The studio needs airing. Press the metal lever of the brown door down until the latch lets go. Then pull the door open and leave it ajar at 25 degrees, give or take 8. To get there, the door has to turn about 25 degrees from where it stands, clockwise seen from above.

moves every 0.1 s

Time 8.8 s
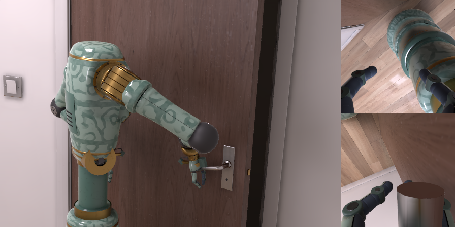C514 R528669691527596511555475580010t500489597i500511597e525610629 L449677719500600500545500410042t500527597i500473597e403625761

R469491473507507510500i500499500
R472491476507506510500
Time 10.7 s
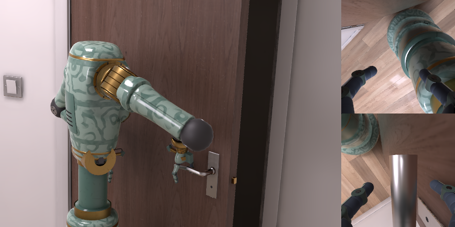C514 R515657679507596527568476569054t500469597i500535596e519602608 L449677719500600500545500410042t500527597i500473597e403625761

R510476484504500506500
R512472478505500505500
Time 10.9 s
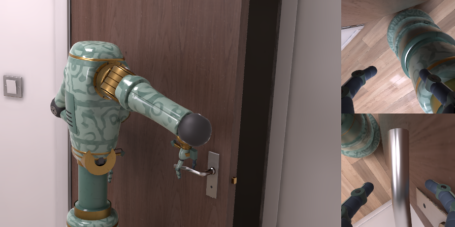C514 R517652675503595530570476568051t500469597i500532596e517597603 L449677719500600500545500410042t500527597i500473597e403625761

R514470473505500505500
R512471466504500505500i500499500
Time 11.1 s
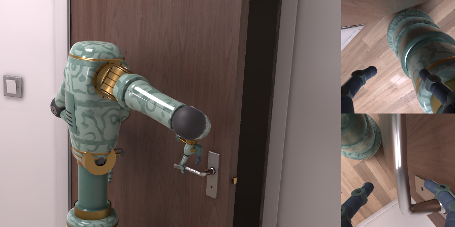C514 R520645669500594534570476567051t500469597i500531597e513590596 L449677719500600500545500410042t500527597i500473597e403625761

R509473461503500504500
R504477455503499503500
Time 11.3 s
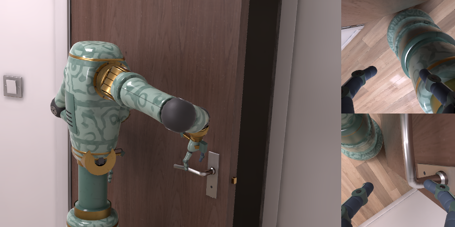C514 R522640660498593536571476566051t500469597i500531597e506584589 L449677719500600500545500410042t500527597i500473597e403625761

R500480451503499503500
R497484452502500503500
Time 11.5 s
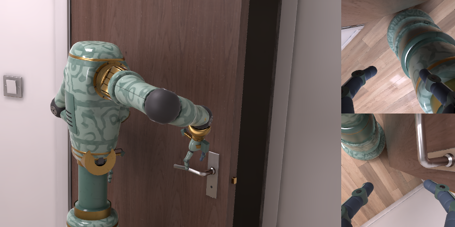C514 R521636649496592538571476566051t500469597i500531597e496577583 L449677719500600500545500410042t500527597i500473597e403625761

R495487457
R494490466e466485489
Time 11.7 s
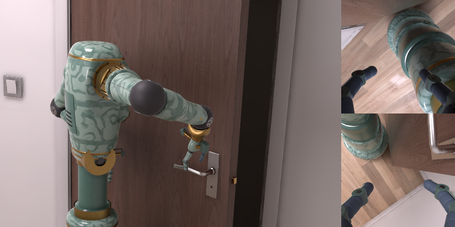C514 R520633640495592538572477566050t500469597i500531597e487571579 L449677719500600500545500410042t500527597i500473597e403625761

R494493476
R496497487501500501500
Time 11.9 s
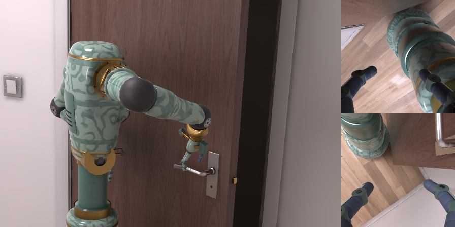C514 R519632636495592538572477566050t500469597i500531597e481569578 L449677719500600500545500410042t500527597i500473597e403625761

hold
R500499500500500500500
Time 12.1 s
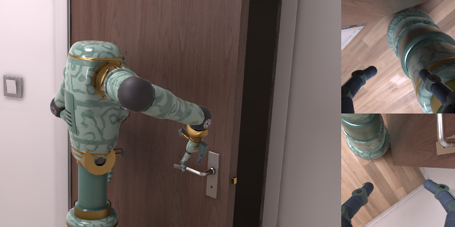C514 R519632636494592539572477565050t500469597i500531597e480569578 L449677719500600500545500410042t500527597i500473597e403625761

hold
hold
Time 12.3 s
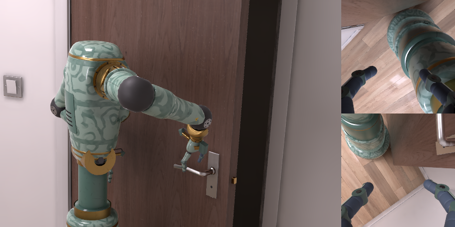C514 R519632636494592539572477566050t500469597i500531597e480569578 L449677719500600500545500410042t500527597i500473597e403625761

hold
hold
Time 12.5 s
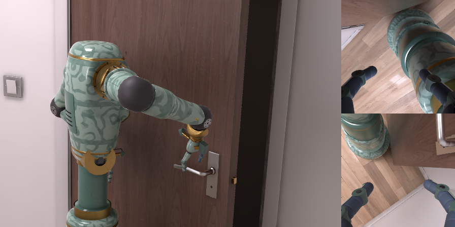C514 R519632636494592539572477566050t500469597i500531597e480569578 L449677719500600500545500410042t500527597i500473597e403625761

hold
hold
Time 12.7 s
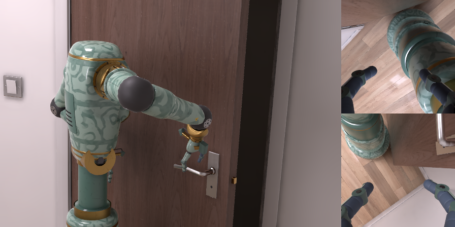C514 R519632636494592539572477566050t500469597i500531597e480569578 L449677719500600500545500410042t500527597i500473597e403625761

hold
hold
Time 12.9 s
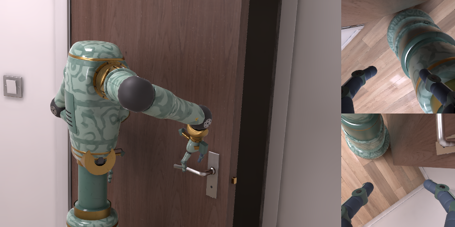C514 R519632636494592539572477566050t500469597i500531597e480569578 L449677719500600500545500410042t500527597i500473597e403625761

done
